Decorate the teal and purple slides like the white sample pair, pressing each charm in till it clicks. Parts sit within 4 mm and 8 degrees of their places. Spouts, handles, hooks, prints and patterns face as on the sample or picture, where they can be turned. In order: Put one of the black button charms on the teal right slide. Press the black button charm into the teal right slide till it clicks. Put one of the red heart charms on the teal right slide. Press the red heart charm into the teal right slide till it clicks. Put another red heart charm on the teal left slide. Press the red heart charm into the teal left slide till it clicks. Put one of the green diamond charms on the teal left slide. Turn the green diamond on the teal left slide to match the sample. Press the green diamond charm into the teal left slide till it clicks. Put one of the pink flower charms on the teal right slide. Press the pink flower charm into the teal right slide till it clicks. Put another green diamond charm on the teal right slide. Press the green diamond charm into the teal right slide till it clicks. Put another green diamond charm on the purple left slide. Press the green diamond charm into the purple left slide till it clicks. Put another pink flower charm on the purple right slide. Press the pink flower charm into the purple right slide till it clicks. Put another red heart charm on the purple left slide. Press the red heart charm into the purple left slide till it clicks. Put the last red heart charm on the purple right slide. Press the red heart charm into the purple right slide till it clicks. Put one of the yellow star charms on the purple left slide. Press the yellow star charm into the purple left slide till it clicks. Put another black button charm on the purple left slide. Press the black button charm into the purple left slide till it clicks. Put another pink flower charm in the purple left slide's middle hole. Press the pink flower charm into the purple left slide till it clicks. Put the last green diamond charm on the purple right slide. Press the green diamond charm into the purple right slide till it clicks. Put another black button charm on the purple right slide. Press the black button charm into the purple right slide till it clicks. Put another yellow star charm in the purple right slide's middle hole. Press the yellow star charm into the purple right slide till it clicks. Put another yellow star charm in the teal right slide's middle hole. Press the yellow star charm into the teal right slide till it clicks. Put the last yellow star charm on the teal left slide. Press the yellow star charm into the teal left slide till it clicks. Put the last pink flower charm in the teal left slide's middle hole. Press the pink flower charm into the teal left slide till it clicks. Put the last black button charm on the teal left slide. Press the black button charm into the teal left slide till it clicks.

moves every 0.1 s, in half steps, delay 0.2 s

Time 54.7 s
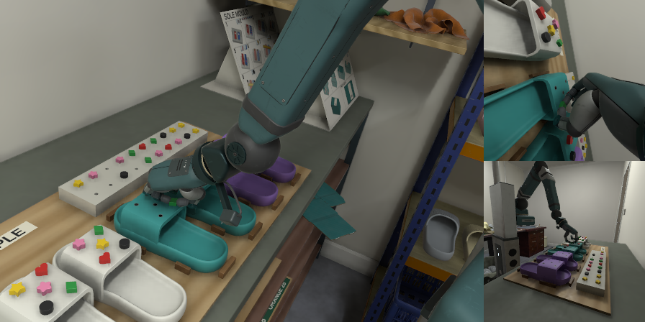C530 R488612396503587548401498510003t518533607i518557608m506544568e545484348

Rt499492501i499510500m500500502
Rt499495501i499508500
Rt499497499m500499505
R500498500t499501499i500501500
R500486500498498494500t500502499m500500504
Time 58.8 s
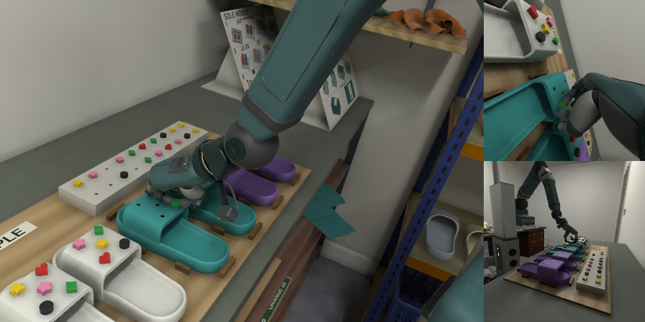C530 R489612396505590543401498516004t517530606i519555608m507544571e545484349

Rm500500497
Rm500500497
Rm500500497
hold
hold
hold
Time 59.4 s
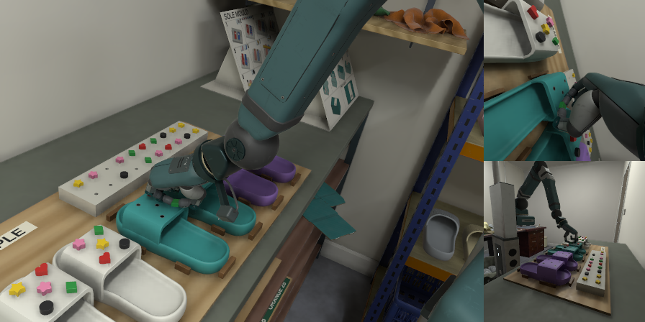C530 R489612396505590543401498516003t518531606i519555608m507544565e545484349

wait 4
R500500500494506501500
R501500502486514502500
R501500502484518503500
R500500500485518505500
R500500500485518505500
R503500501486518504500
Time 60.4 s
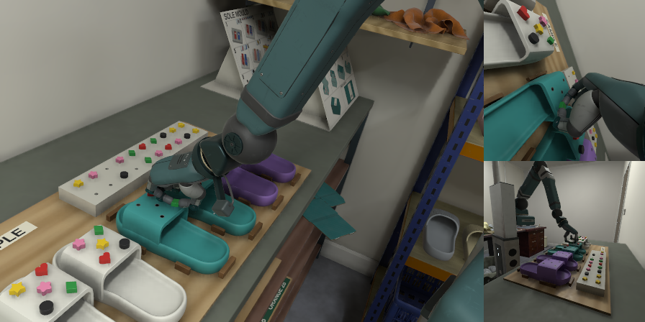C530 R489612396507594534403498525003t518531606i519555608m507544565e546484349

R503500501487516506500
R500500500487516506500
R500500500487518506500
R503500501487518506500
R503500501487518506500
